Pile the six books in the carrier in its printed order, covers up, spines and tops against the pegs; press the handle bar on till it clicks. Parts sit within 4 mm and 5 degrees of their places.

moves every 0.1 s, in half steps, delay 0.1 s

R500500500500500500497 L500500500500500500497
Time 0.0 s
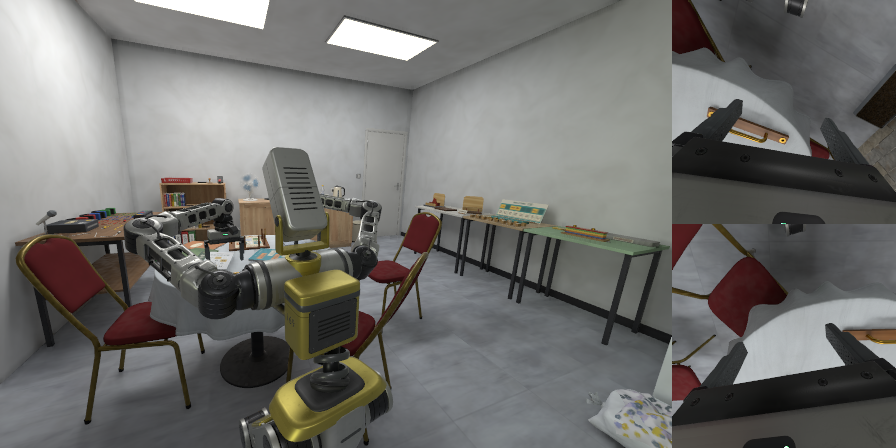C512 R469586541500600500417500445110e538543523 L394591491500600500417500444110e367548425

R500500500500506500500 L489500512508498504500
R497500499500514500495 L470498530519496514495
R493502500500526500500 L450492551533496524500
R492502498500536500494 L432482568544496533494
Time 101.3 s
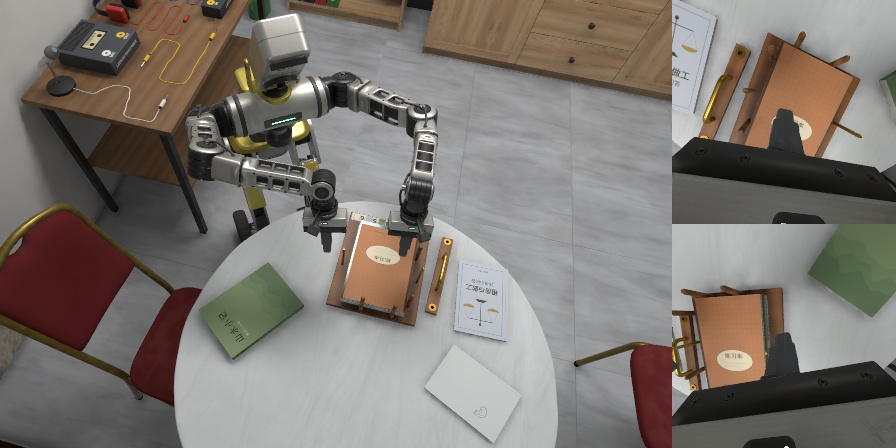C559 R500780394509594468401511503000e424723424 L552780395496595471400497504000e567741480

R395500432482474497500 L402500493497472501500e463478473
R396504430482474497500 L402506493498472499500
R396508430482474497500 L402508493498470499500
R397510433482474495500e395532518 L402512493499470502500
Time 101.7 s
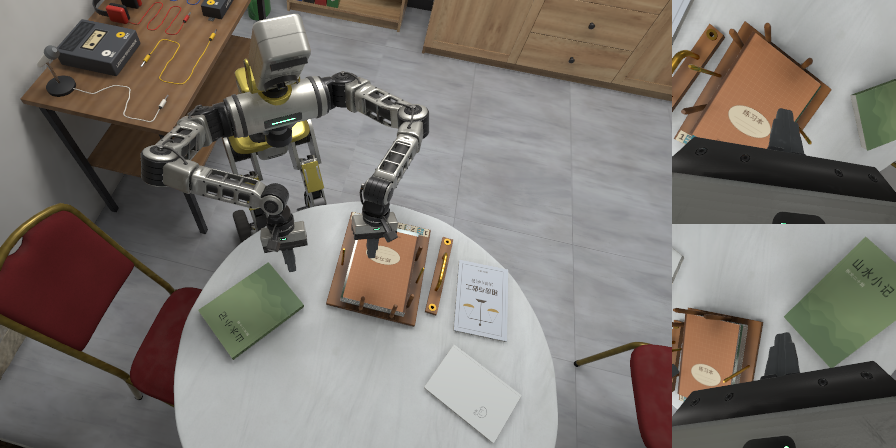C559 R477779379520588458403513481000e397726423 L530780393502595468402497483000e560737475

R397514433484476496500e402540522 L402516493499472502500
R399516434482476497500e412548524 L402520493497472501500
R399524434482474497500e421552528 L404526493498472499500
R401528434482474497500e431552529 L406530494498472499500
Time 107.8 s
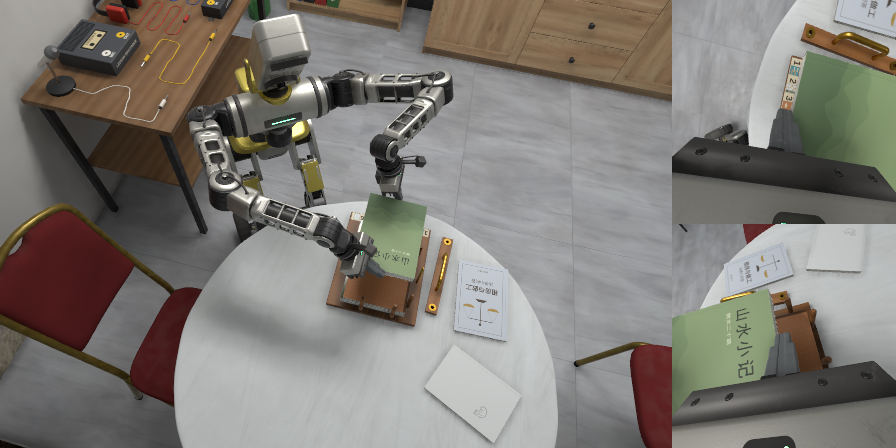C559 R540783380568571483473502404000e437745419 L556784443533594490477498403000e580734507

hold
L495492485
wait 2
R511518528507494494500 L493510485492502499500e496496494
R509540527507494492500 L491528484493502495500
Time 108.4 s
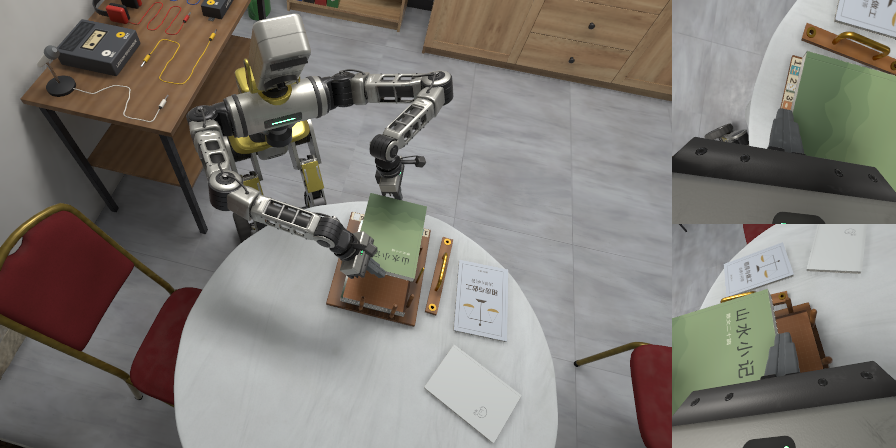C559 R540783380569571483473502404000e437745420 L556785443533594490477498403000e580734507

R510558525 L489546483
R513562527e503526499 L493558485
R515560529 L495556485
R515552529 L497546486
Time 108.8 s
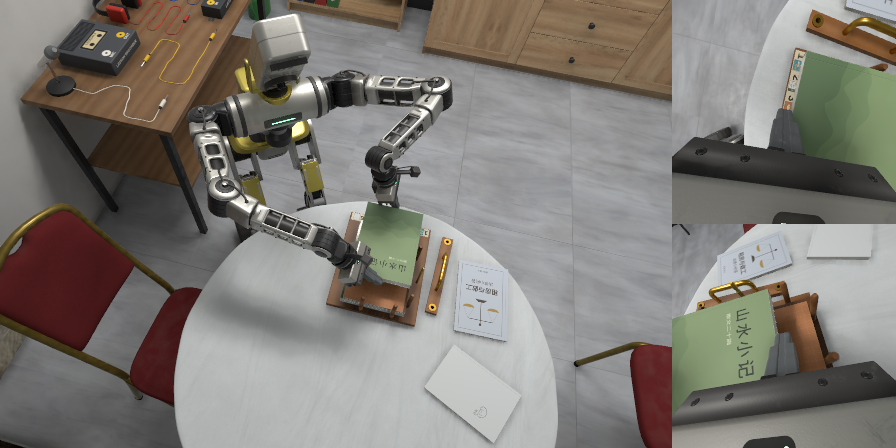C559 R540796380570569483474504404000e435751418 L556797443535593491477499403000e581737504

R517536528 L500530483
R520522527 L503514482
R518510526505494498500 L500502483
R513506527 L497500486
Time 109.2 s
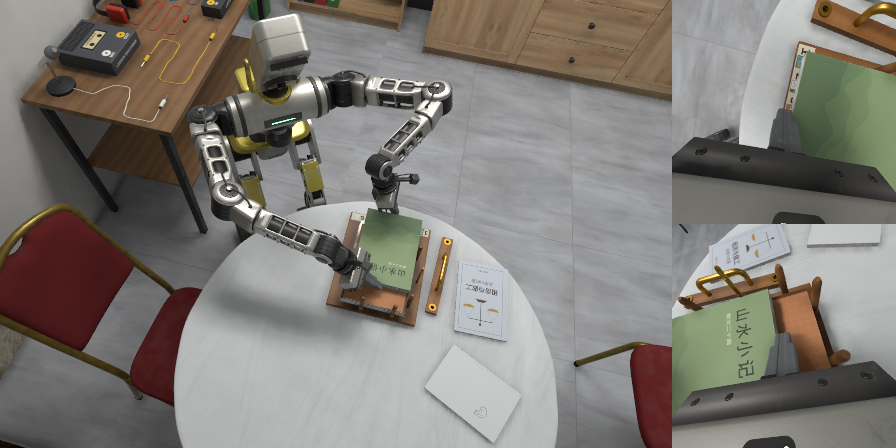C559 R541802379570569483474503404000e437755418 L557803442535593491477499403000e581740503

R509504516 L498502493
R504504506 L501504498
R501504498 L501504503
R498500493 L503504503
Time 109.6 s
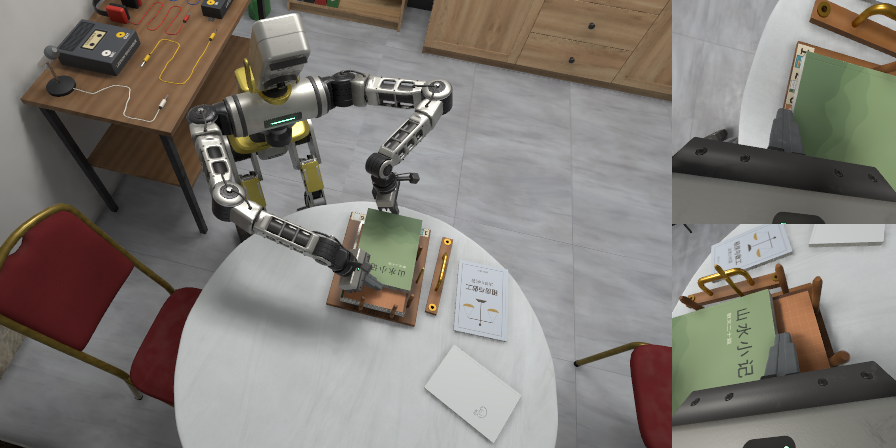C559 R541803379571569485475505403000e437756418 L557804442535593488476497403000e582741504

R498482493
R499464497 L499500497
R500466500 L495500485
R501478498 L492500476
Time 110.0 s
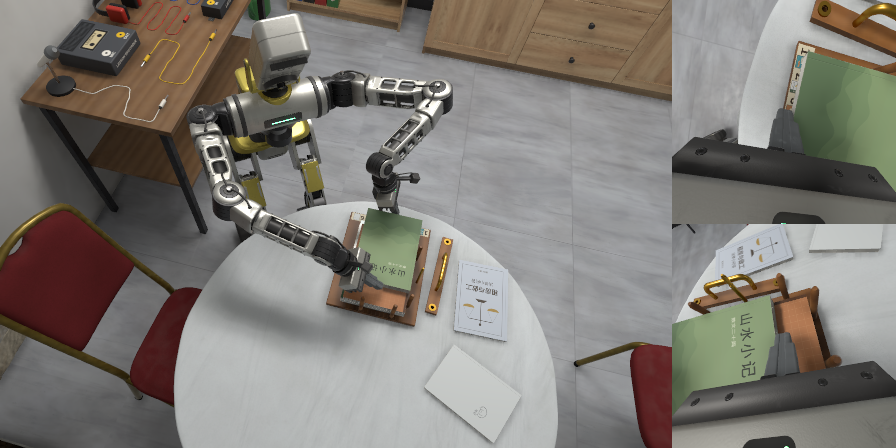C559 R541798378571569487476506403000e438756418 L557804442534593487476496403000e582741505

R501480498 L489498466
R500472500 L490498460
R500466500 L490498460
R500464500 L489498462e482492469
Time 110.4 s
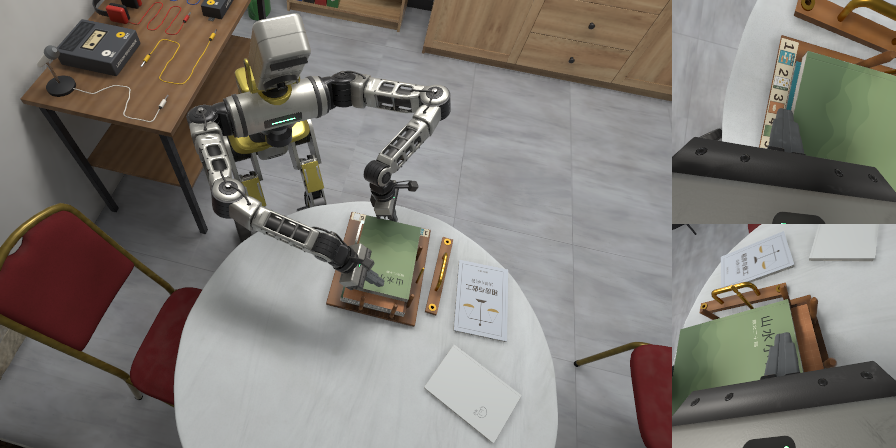C559 R541793378571569487476506403000e438753419 L555804434534593488476496403000e580741499

R500466500 L492500469e484492475
R500470500 L493500478
R500478500 L497500486
R500486500 L498498489
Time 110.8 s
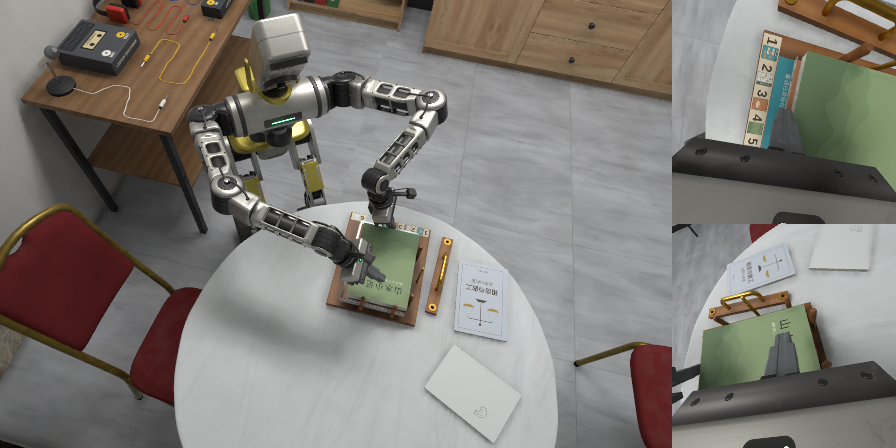C559 R541786378571569487476506403000e438749419 L553804429534593488476496403000e576740493

R500492500
hold
hold
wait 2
L500500504
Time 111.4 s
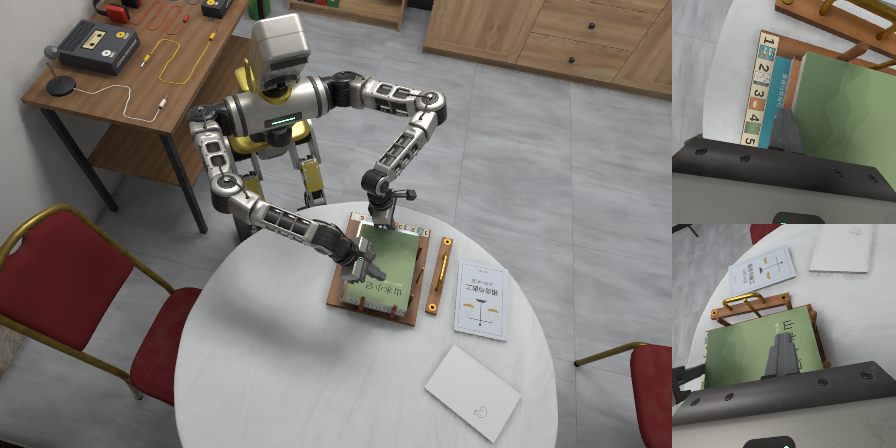C559 R541784378571569487476506403000e438748419 L553804428534593488476496403000e576740492

R498498499 L502496511
R496492500 L502480511
R491480501500504500500 L501458503499504497500
R471468502498512499500 L498432495494512493500
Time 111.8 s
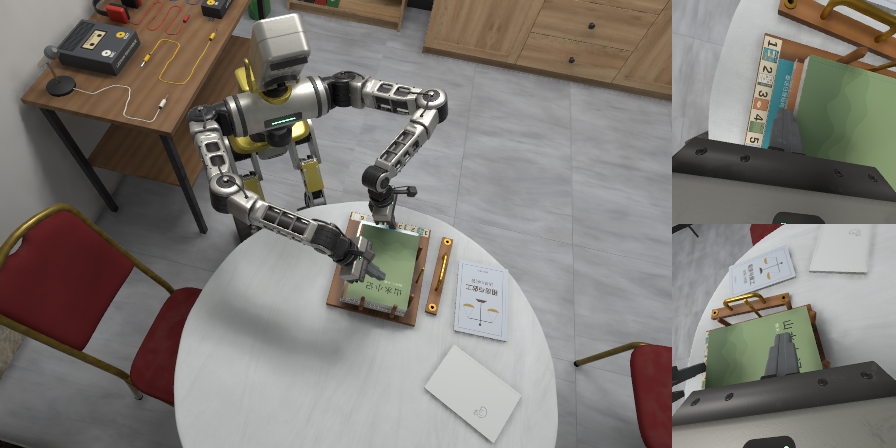C559 R540782378571569486475506403000e436747419 L553799429535593486474495403000e576738494

R447462505494522498500 L495414492490520488500
R417462509493532495500 L489416485487528482500
R399468513493538495500 L488428481484536479500
R390476514493542495500 L486442480481540478500e495474518
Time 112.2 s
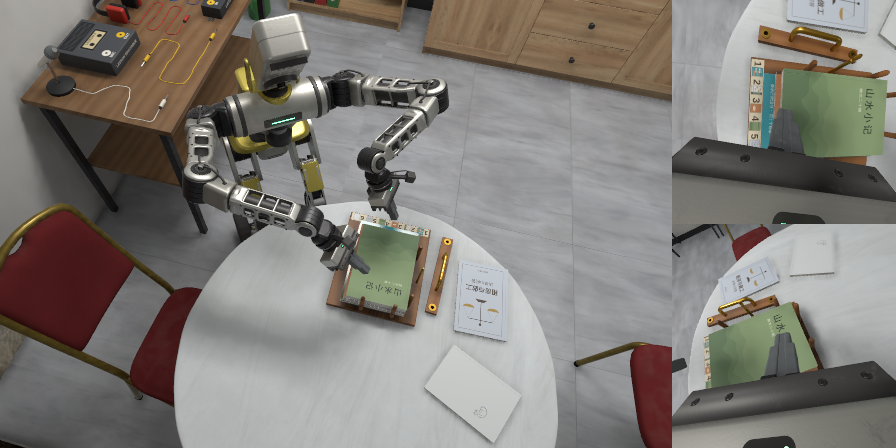C559 R526775379569566470458503409000e423736418 L552784427541587473458492410000e576733497

R389482516493542495500 L486454480481540476500
R387488517493544495500 L484466479481540476500
R385490514493544495500e426464532 L483472478481540476500
R385490514491544495500e429480529 L482476480481540476500
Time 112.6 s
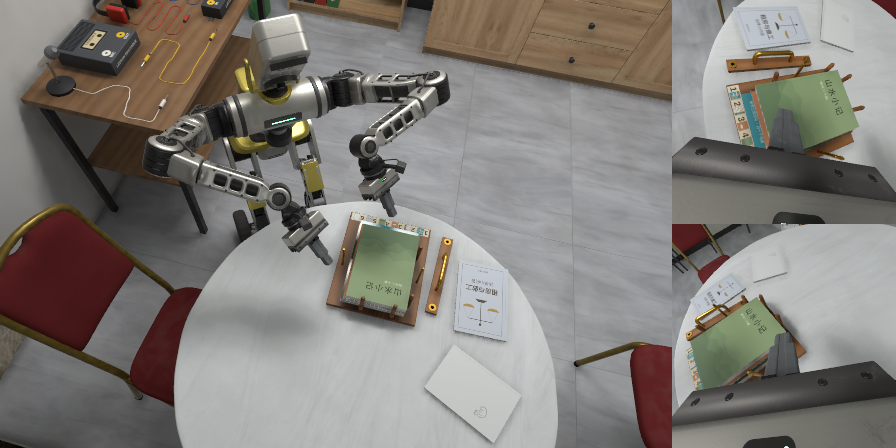C559 R501771383558561445431500428000e403720425 L548774422543574448431490429000e576729501

R385492514491544495500e434490526 L480480480481540478500
R392494513493542497500 L481484482483538478500
R406496511494536498500e450510513 L484488485486534482500
R431498508496528499500e463520503 L489496489490524488500
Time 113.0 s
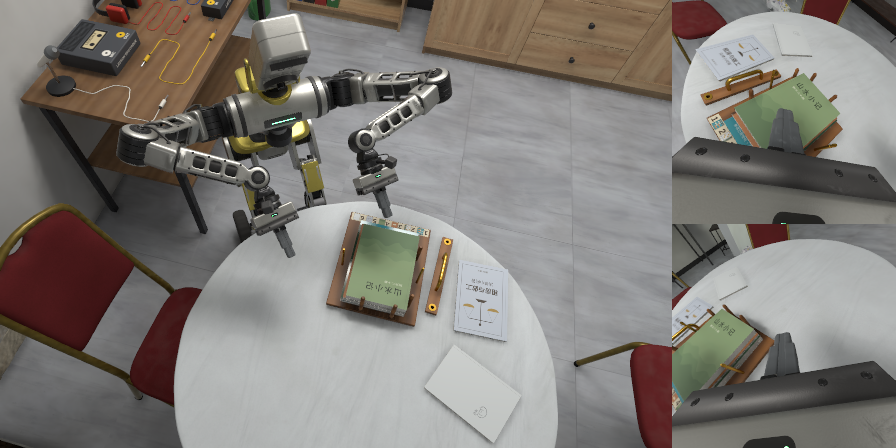C559 R477769386540555427412500452000e388717431 L544770418536558427412496453000e578730505

R455498504496518499500e478516500 L492498493493516491500
R478500502497510501500e492506499
L498500499498502499500
hold
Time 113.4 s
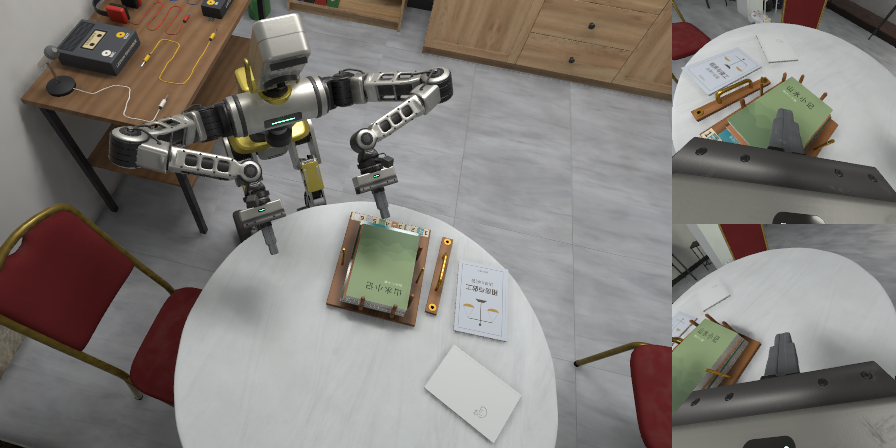C559 R469769387532553421407500462000e382720432 L543769417532553421407500462000e580732507

hold
hold
B500500499
B499500496
B498500491
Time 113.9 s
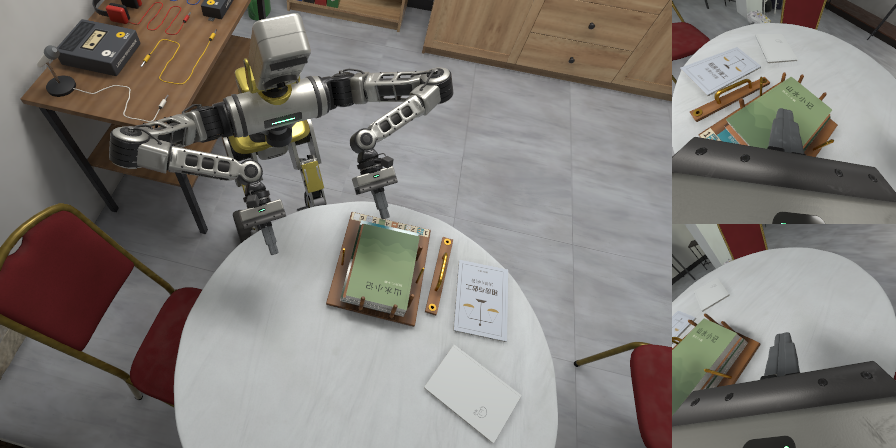C559 R469769387532553421407500463000e382720431 L543769416531553421407499463000e580732507

B497500486
B495500482
B494500478
R498500499 B494500474
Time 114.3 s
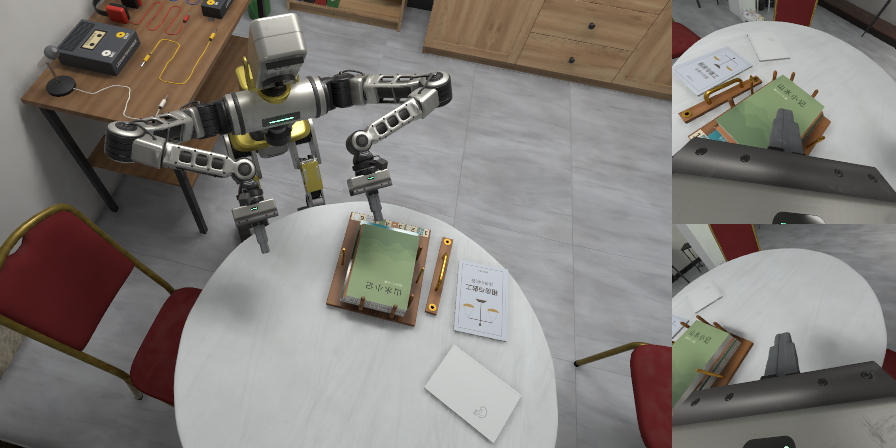C559 R462769388528553420406500467000e378720436 L537769414528553420406499467000e579732503

B493500469
B492500465
B490501461
L498500499 B489501457
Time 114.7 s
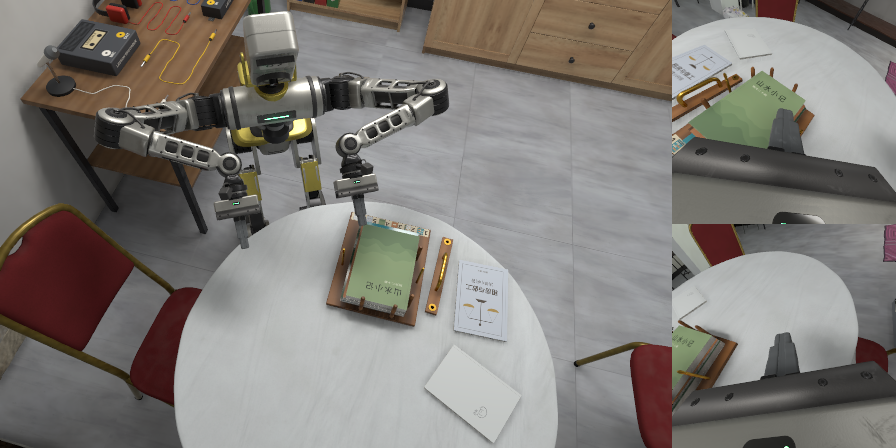C559 R447769391520553417403500477000e369720446 L525769410520553417403499477000e575732495

R499500502 B489500453
B488500449
R498500499 B487501445
B486501442
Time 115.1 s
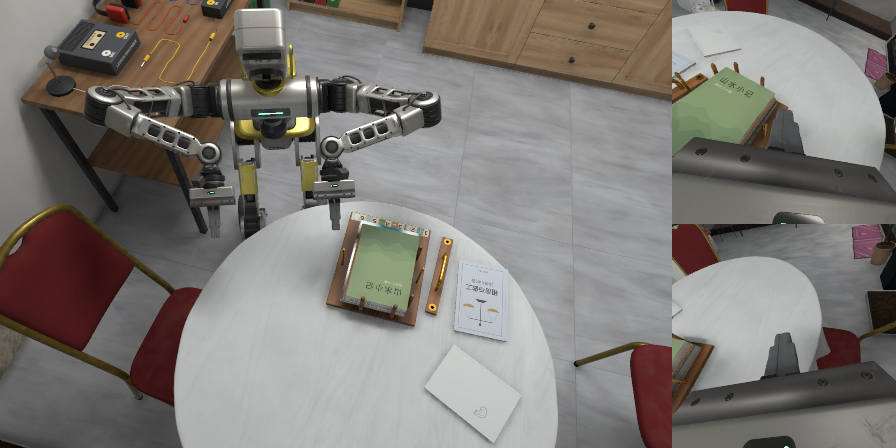C559 R426769399507553415400500491000e358720465 L506769406507553415400500491000e569732483

B485501439
B485501436
B484501433
R500500500 B483501430
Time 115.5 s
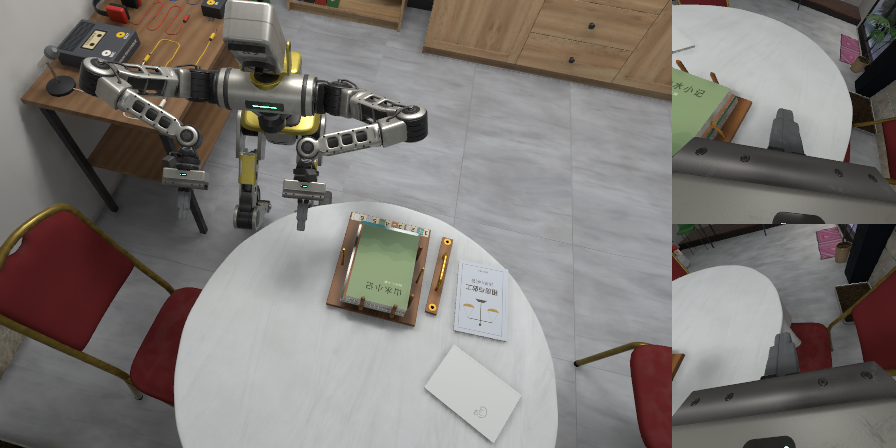C559 R402769414491553416401500511000e347720491 L481769405491553416401499511000e558732469

B483501427
B482501425
R500500500 L498500499 B482501424
B481502422
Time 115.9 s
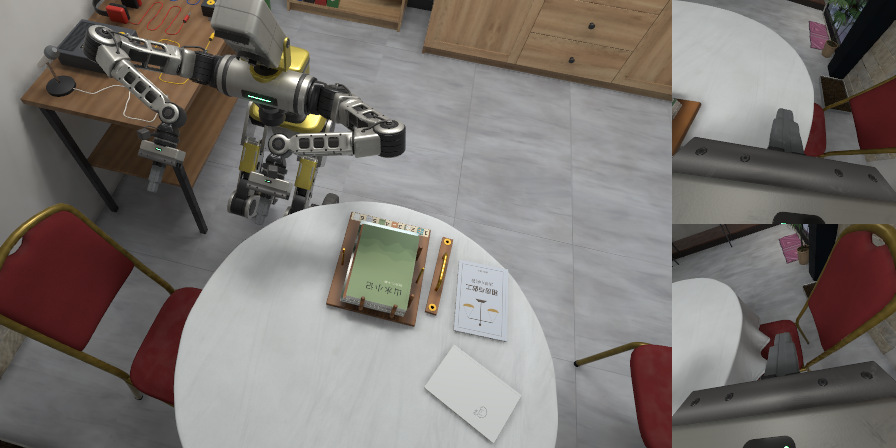C559 R377769437472553420405500533000e341720523 L452769410472553420406500533000e542732455

B481502419
B480501418
B480501417
B480502416
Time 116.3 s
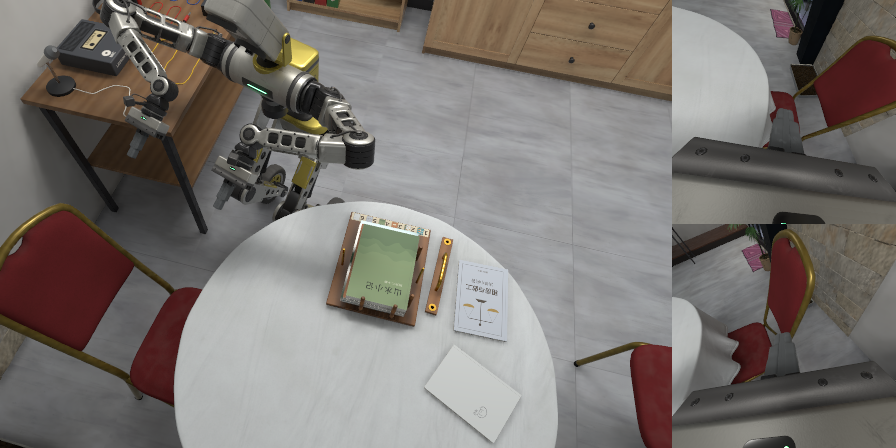C559 R357769468453553429417500555000e344720560 L423769423453553429417500555000e521732445

B480502415
R500500500 B480501415
B479501414
B479502414
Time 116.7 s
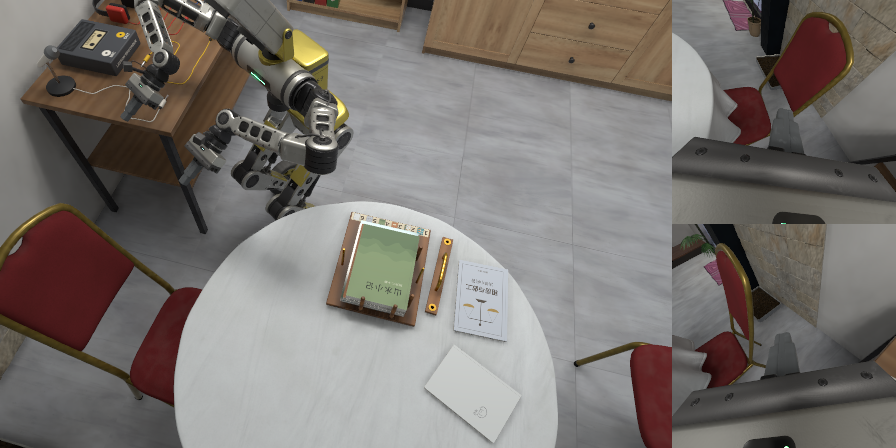C559 R344769505436553444434500575000e356720597 L397769445436553444434500575000e497732440

B479502415
B480502415
B480502416
B480501417
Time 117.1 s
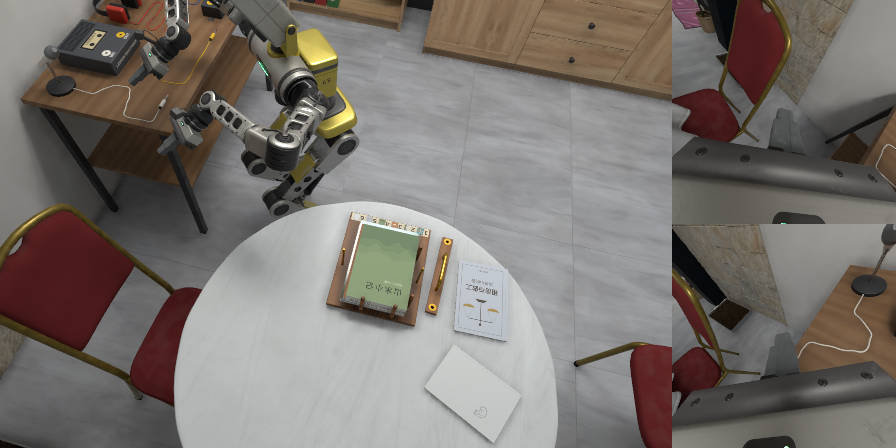C559 R342769544424553462456500590000e377720630 L377769472424553463456500590000e472732441

B481501418
B481501419
B481502421
B481502423
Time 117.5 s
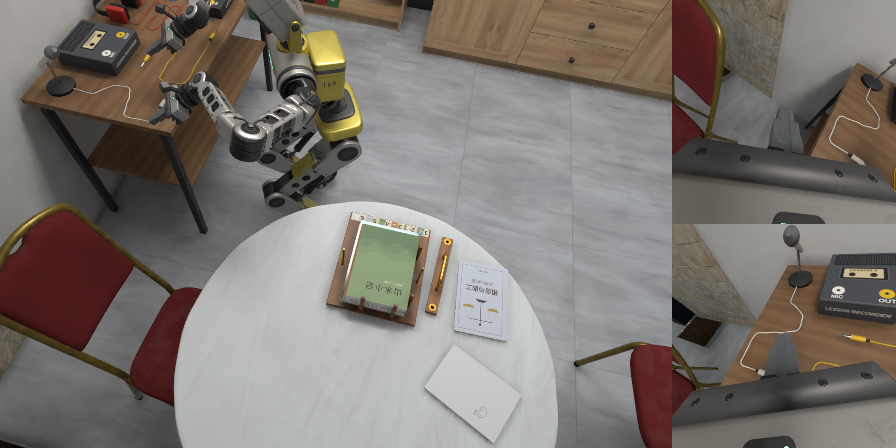C559 R349769581417553483480500598000e405720656 L365769502417553483480500598000e450732449

B482501425
B483501427
B483501430
L501500498 B484501432
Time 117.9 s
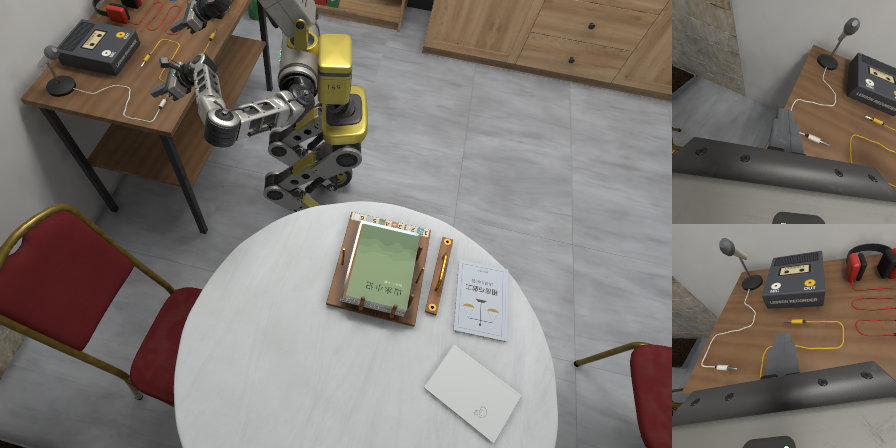C559 R364769611415553502502500600000e436720672 L361769532415553502503500600000e431732460

B485501435
B485501438
B486501442
B487501445
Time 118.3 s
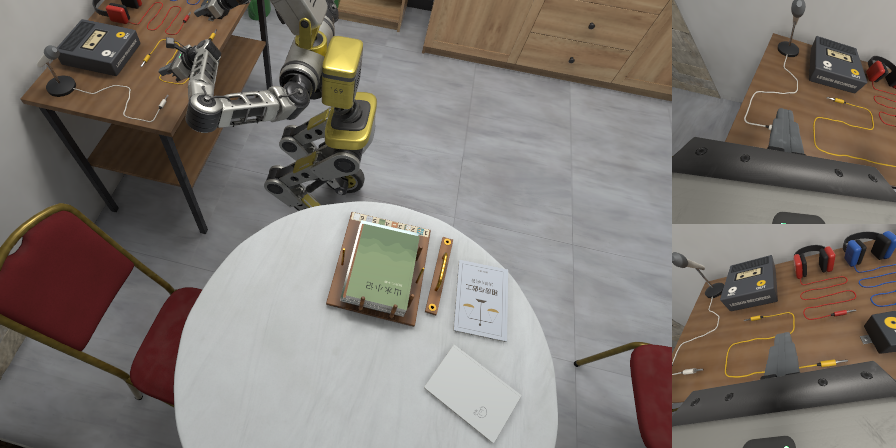C559 R382769635417553519522500598000e465720680 L364769557417553519522500597000e418732473

R498500499 B488500449
B489500453
B489500456
R499500497 B490501460
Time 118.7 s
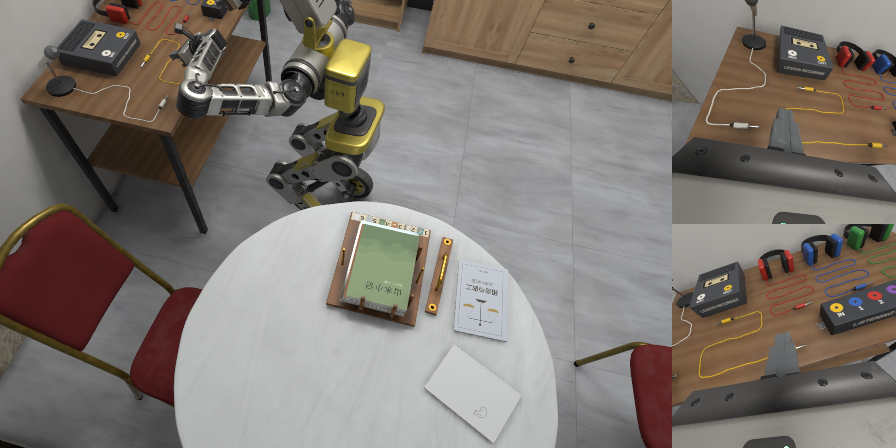C559 R399769650421553531537500593000e489720682 L369769576421553532537500593000e409732485

L501500498 B491501464
B493500469
B494500473
B495500477
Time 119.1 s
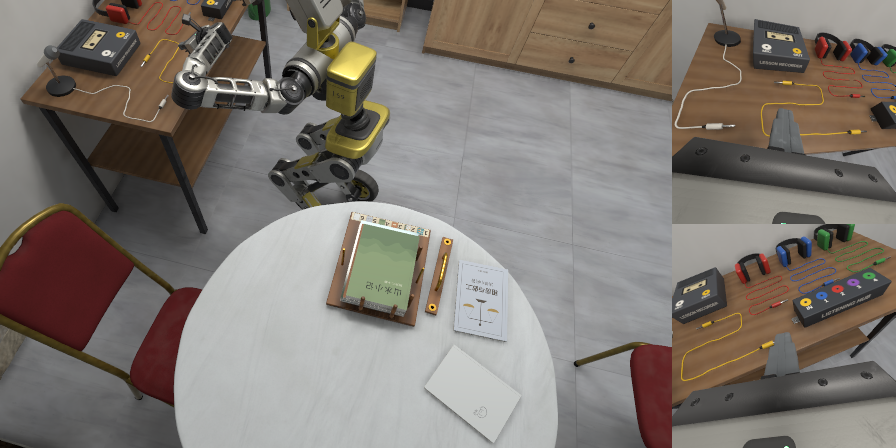C559 R411769659425553540547500588000e505720681 L374769588425553540547499588000e404732495

B495500481
B496500486
R498500499 L499500497 B498500491
L499500497 B499500495
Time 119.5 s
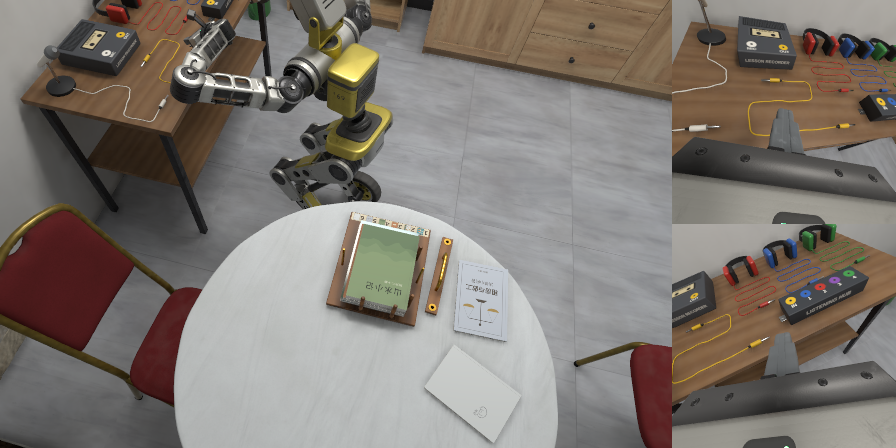C559 R418769663427553544551500586000e514720679 L377769594427553544551500586000e402732500

B498500499
B494500503
B488500505
B481500507
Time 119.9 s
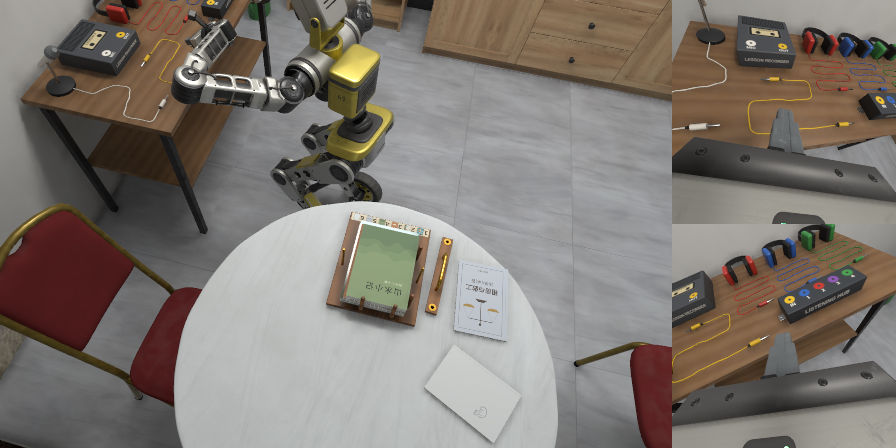C559 R419769662427553544551500586000e515720679 L378769593427553544551499586000e403732499

B474500510
B468499513
B462499515
B457499517
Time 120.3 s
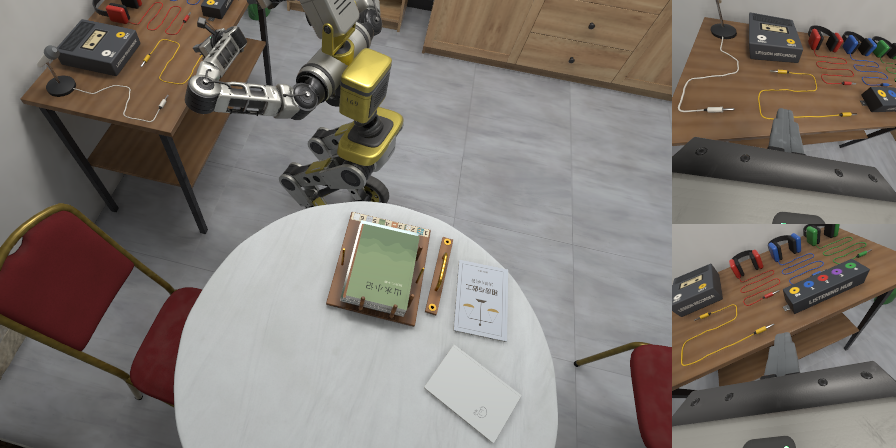C559 R427769652426553541548500588000e521720673 L388769583426553541548499587000e414732491

B452500519
B447499521
R501500498 B443499523
B439499524
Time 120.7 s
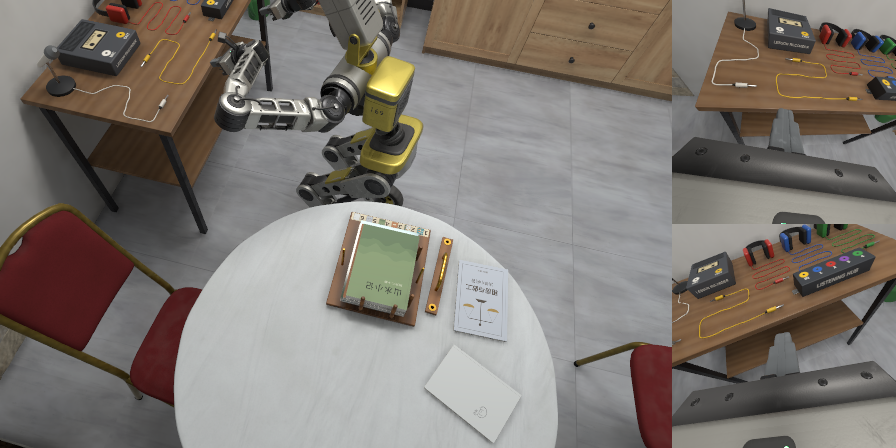C559 R441769636423553537543500590000e533720663 L406769564423553537543499590000e437732475

B436499525
B433498526
B431498528
B430498528
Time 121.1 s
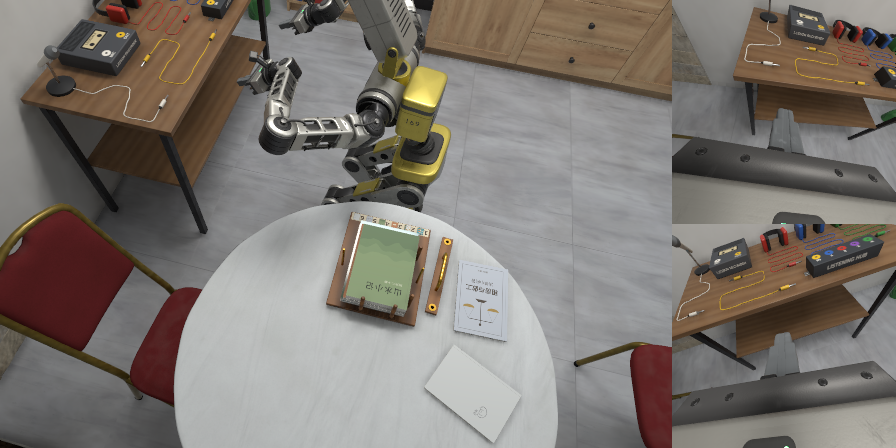C559 R460769617421553530536500593000e550720651 L432769542421553531536499593000e468732456

B429498528
L500500500 B429498528
B429498529
B430498528
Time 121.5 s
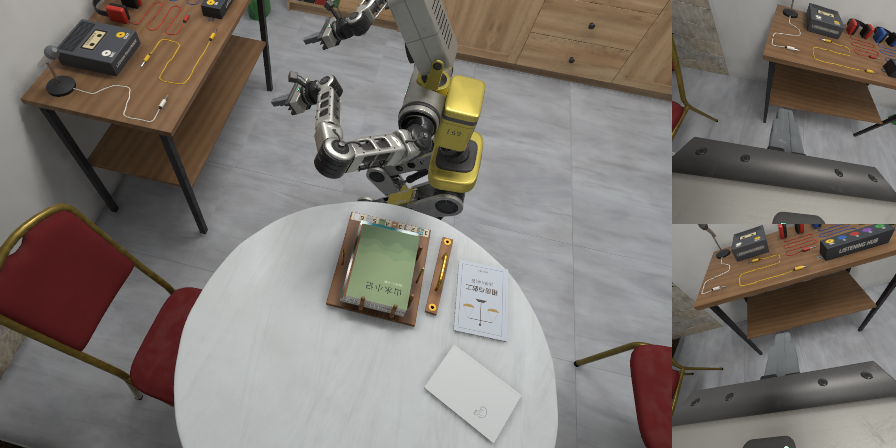C559 R483769597418553523527500596000e569720640 L462769520418553524527499596000e505732438

B431498527
B433498526
B436499526
B440499524
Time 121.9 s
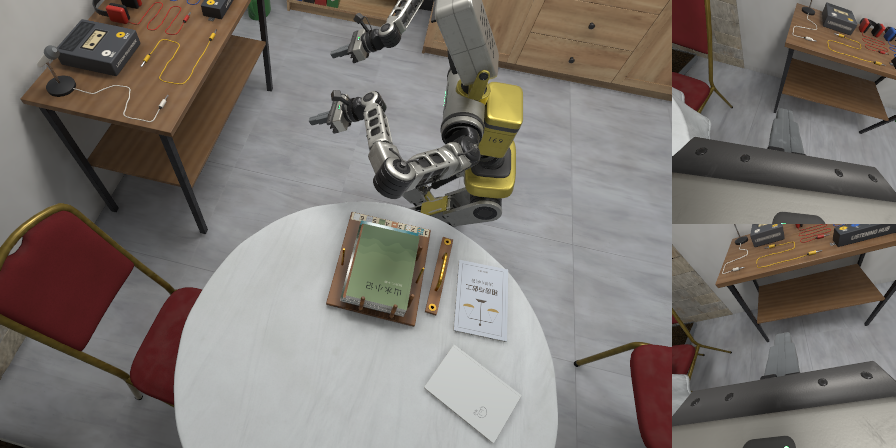C559 R507769580417553516519500598000e589720630 L492769502417553517519499598000e543732423

B444499522
B448499521
B452499519
B457499517
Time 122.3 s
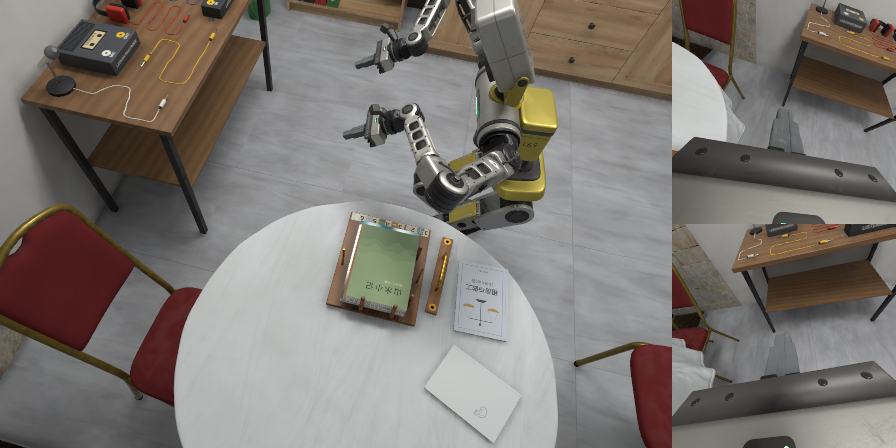C559 R527769568416553511512500599000e606720623 L517769489416553511512499599000e575732414

B463499515
B469500513
B475500510
B481500507
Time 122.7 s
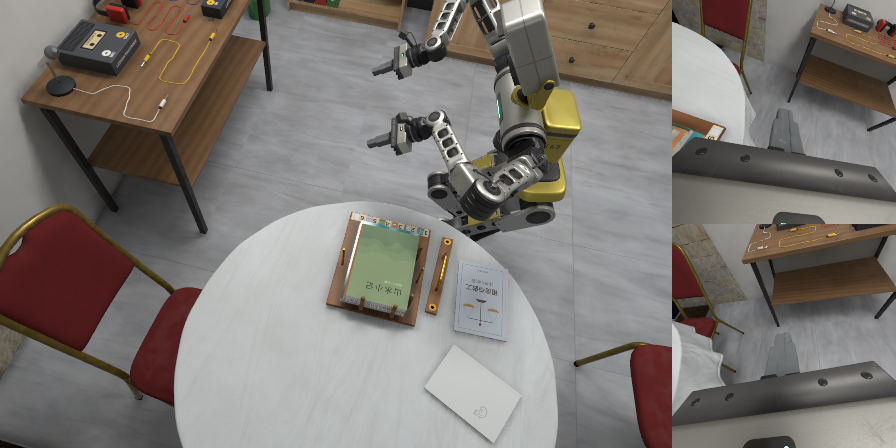C559 R541769561415553507508500600000e618720619 L534769482415553507508499600000e596732408

B488500505
B494500502
B500500505
B503500514
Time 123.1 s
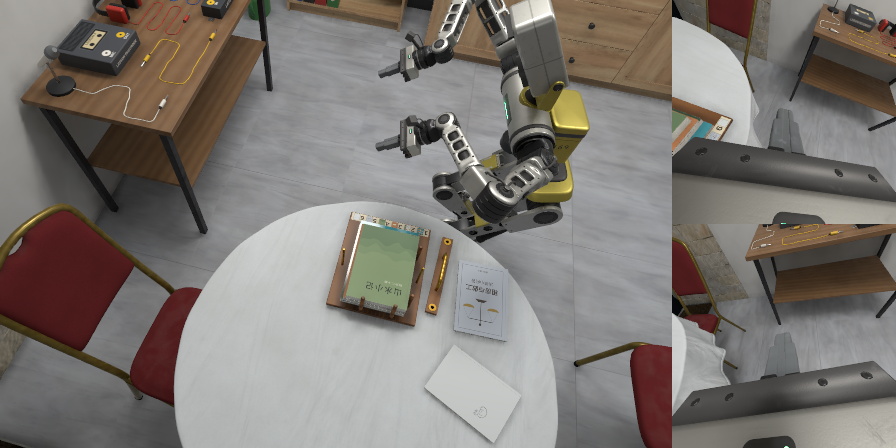C559 R544769559415553506507500600000e622720618 L539769480415553506507499600000e604732407

B505500526
B507500538
B509500550
R499500497 L499500497 B510501559
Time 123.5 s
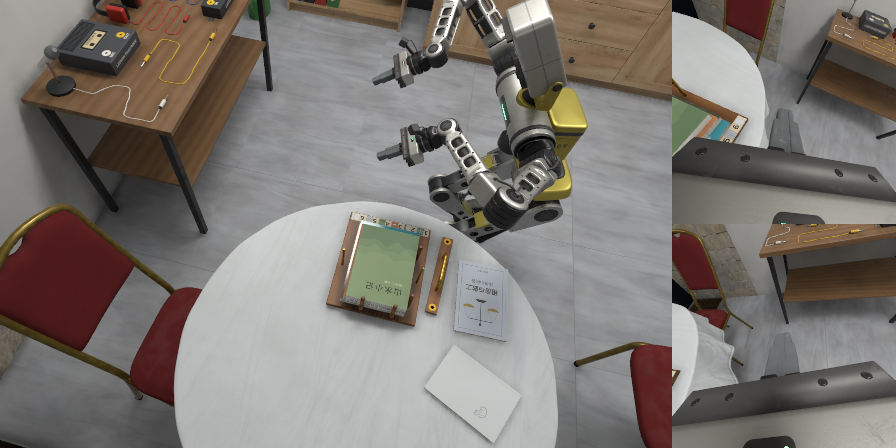C559 R538769548415553498498500600000e613720614 L540769468415553498498499600000e610732403

B512501566
L501500498 B513501571
B513501574
B513501575
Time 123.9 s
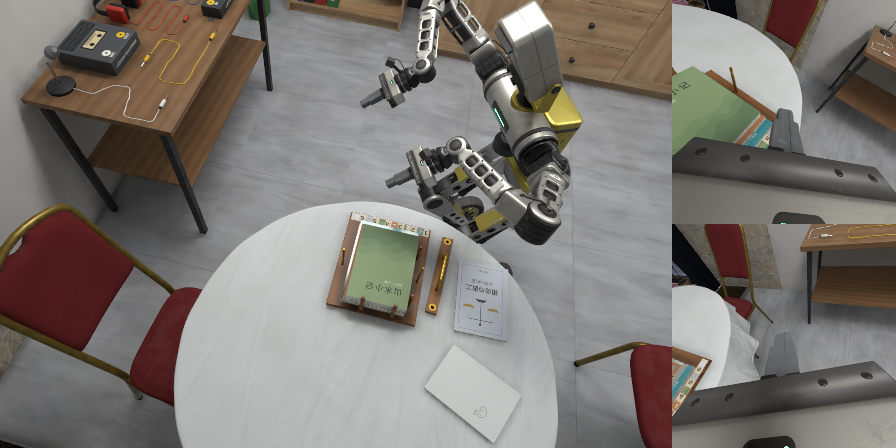C559 R528769519417553481477500597000e588720600 L546769441417553481477499597000e627732393

B514501573
B513501570
B512501565
B510500557
